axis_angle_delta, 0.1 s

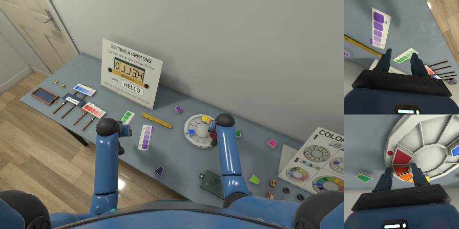R 524 -236 33, 31 -7 -95, 23 97 0, 53. L 467 236 109, 36 2 -93, -11 99 -2, 53. Base. Head 0 57. Camera 100 0 848, 54 0 -84, 0 -100 0

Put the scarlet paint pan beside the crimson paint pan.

right position: 0.1 0.0 0.6; rotation: 0.73 -0.47 0.50 0.2; gripper: 5.3
left position: 0.0 0.0 0.0
head: 0.1 0.0
